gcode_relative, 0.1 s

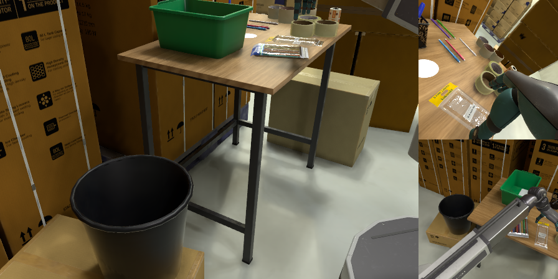R 768 216 855, 0 1 -100, 83 -56 -1, 93, tips 15 -10 122, 21 103 119, 4 105 123, -13 105 119, -28 102 98. Camera -494 847 1123, 84 -20 -50, -23 -97 1

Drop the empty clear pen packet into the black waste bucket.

G91 G1 X-0.3 Y-0.1 Z-5.6
